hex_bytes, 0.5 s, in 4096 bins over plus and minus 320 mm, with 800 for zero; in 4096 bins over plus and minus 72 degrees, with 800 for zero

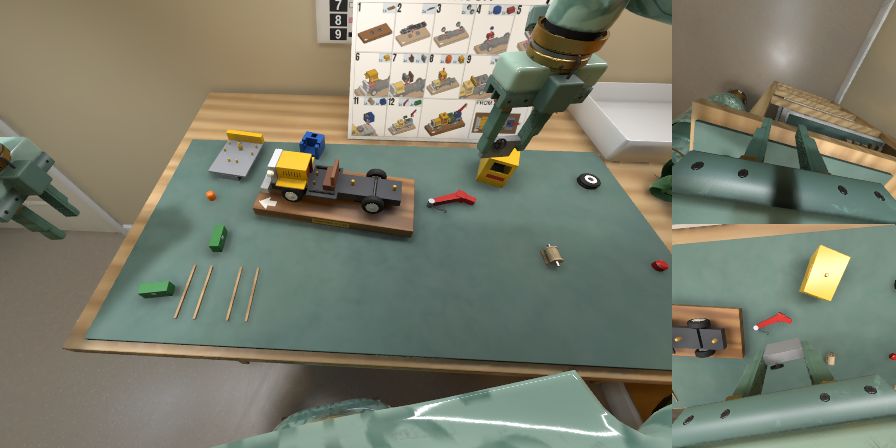R 255 270 342, 0 100 0, 99 0 11, 47. L -437 353 253, -1 100 0, -5 0 100, 34. Base. Head -10 55. Camera 436, 0 82 57, 100 0 0

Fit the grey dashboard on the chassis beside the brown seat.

8C94A98037FE80741CA92800800800800800800B0D800800800800800
